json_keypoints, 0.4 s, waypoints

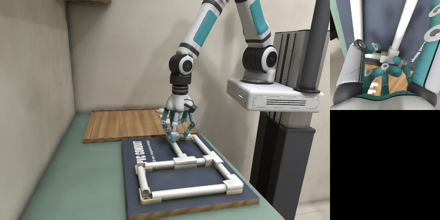R 422 228 64, 0 0 -100, 88 -48 0, 45, tips 0 -31 147, 111 -36 130, 17 25 147, -17 24 146, 20 6 93. Base. Camera 469 1034 387, 1 -96 -28, -100 -1 3
{"arm": {"points": [421.4, 227.4, 184.4, 393.2, 243.4, 64.4, 450.1, 212.2, 64.4], "thumb": [0.0, -31.0, 146.6], "index": [110.6, -36.2, 129.8], "middle": [17.3, 24.9, 146.9], "ring": [-17.4, 24.5, 146.4], "little": [19.7, 6.4, 93.1]}, "base": [0.0, 0.0, 0.000]}

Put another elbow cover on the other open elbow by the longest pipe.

{"arm": {"points": [422.8, 218.0, 196.7, 392.2, 230.2, 76.7, 453.3, 206.3, 76.7], "thumb": [0.0, -31.9, 146.6], "index": [111.6, -36.5, 128.9], "middle": [17.7, 24.6, 146.2], "ring": [-17.9, 25.5, 146.7], "little": [19.6, 6.4, 93.2]}, "base": [-0.9, 0.1, 0.000]}
